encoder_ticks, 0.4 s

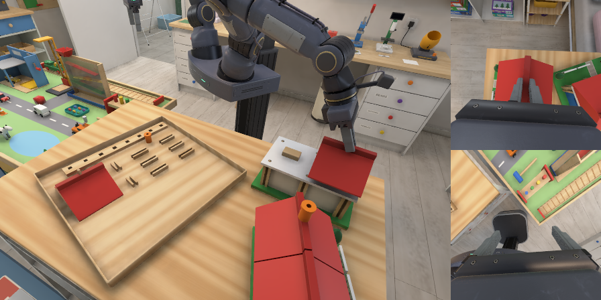R joints -9 6 -4 111 -21 67 14, 374 -242 1050, 0 0 -100, 0 -100 0, 110. L joints 29 45 -86 83 47 46 12, 103 762 978, -24 41 -88, 86 51 0, 14. Torso joints 527. Base. Camera 620 1011 1345, -40 -65 -65, -87 49 4
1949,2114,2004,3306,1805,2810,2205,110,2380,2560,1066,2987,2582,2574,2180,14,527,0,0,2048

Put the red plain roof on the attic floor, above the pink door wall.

1949,2114,2003,3306,1805,2810,2205,110,2384,2566,1077,2994,2589,2560,2178,0,527,0,0,2048
